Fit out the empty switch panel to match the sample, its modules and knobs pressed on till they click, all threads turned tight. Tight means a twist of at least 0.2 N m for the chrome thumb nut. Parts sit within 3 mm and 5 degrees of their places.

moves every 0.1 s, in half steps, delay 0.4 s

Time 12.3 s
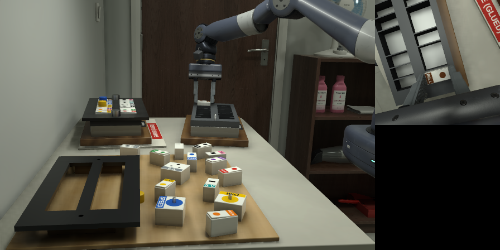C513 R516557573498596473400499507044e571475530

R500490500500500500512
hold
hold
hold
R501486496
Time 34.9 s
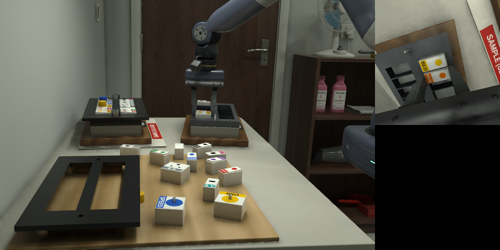C513 R513558531500600500400500506044e572446498

hold
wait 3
R503488497
R501462496
R502442476500494500500
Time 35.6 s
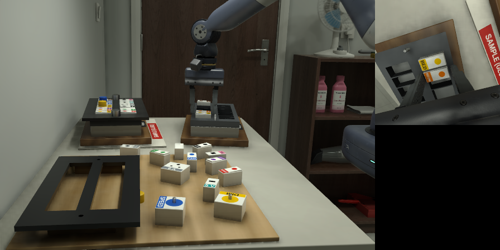C513 R513557531500600500400500506056e572446498

R504440441500484500500
R507456407500476500500
R508482386500470500500
R507502376500466500500
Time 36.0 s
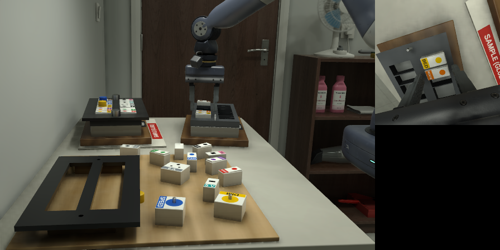C513 R513553530500600500400500506056e574444498

R506508374500466500500
R506508377500468500500
R506508377499466499500
R507508376497466500500
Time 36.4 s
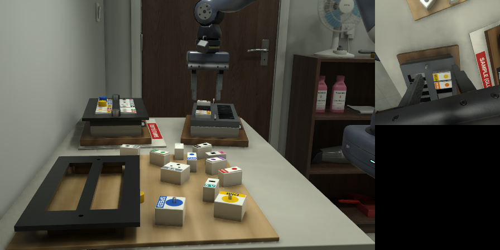C513 R514544516500600500400500492056e579436487

R507508376499468501500
R506512380500468500500
R506524388499470499500
R505536417497476500500
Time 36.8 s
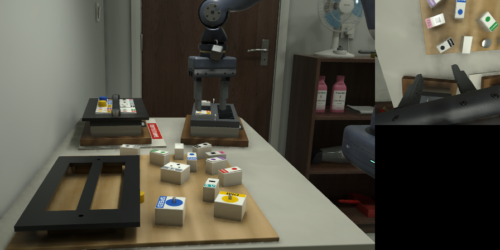C513 R515546485500600501407500464056e580434475

R503544458
R502536487499496501500
R500518500
R501504501
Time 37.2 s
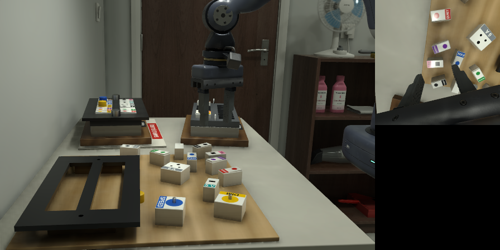C513 R516549461500600501417500445056e579434464

hold
hold
hold
hold
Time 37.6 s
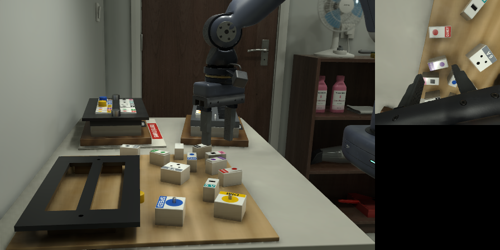C513 R517557453500600500422500438056e576437460

R501498504
hold
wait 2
R500514500500502500500
R500530497
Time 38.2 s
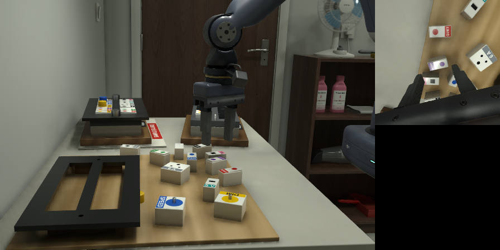C513 R517557453500600500422500438056e576437461

R500542497500502500500
R500542497500502500500
R501536499
R503526500
R501514501
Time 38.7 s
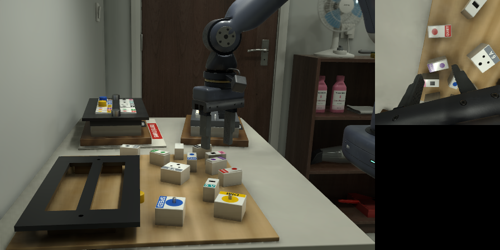C513 R517560453500600500421500438056e574438460

hold
hold
hold
R503498500500500500478
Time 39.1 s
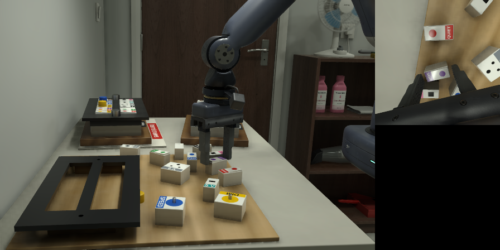C513 R517568452500600500421500439056e569442459

hold
hold
hold
hold
hold
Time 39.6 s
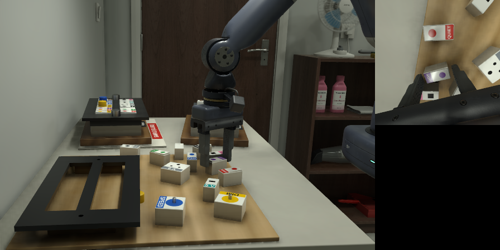C513 R517569452500600500421500439053e568443459

R501486501
R501464501
R500434503
R501406504500502500500
R503400523500506500500
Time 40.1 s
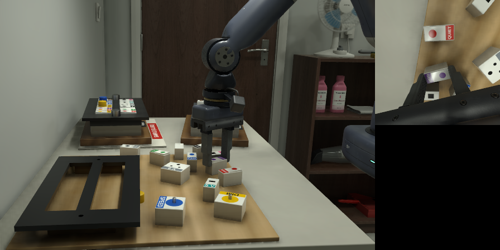C513 R517569452500600500421500439044e568443459

R501408552500512500500
R498432583499520499500
R497466603500524500500
R497490615500526500500
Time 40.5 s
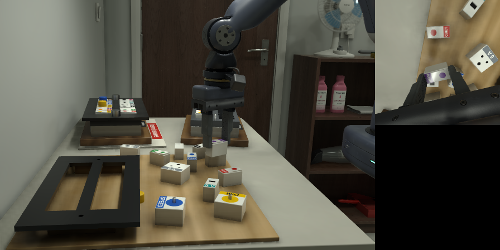C513 R516555452500600500420500440044e576436461

R496500616500528500500
R496502619501528499500
R499502616503528500500
R499504619501528501500
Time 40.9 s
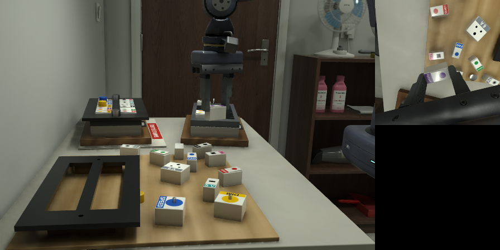C513 R516541469500600499413500451044e584431468

R497502617501528501500
R496502619501528499500
R496502616501528499500
R497506612500526500500
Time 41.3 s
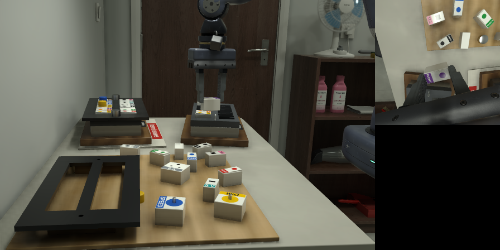C513 R515541494500600500405500470044e582433479

R497512606501526501500
R498524583501520501500
R501534544500510500500
R501530513
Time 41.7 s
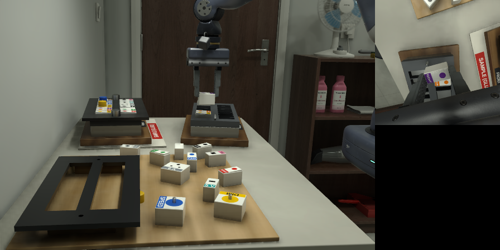C513 R514542520500600500400500491044e579437490

R501516501
R501504499501500501500
R501498499
hold
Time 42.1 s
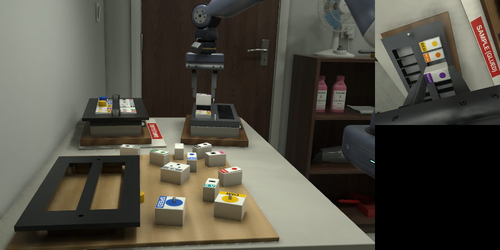C513 R514546537500600499400500505044e575444500

hold
hold
R500498497
hold
